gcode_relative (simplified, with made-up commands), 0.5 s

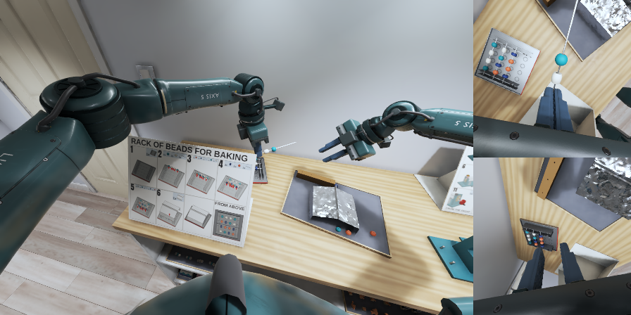R 534 -316 209, 32 47 -82, -89 -13 -43, 25. L 534 -90 227, 4 -21 -98, -99 -16 0, 1. Base. Camera 114 -4 572, 76 -3 -65, -4 -100 0

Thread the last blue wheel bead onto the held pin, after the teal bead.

T1 G91 G1 X9.5 Y-55.3 Z-47.4 A-11.1 B10.1 C-14.9 S24.9
T2 G91 G1 X0.0 Y0.0 Z0.0 A0.0 B0.0 C0.0 S0.0
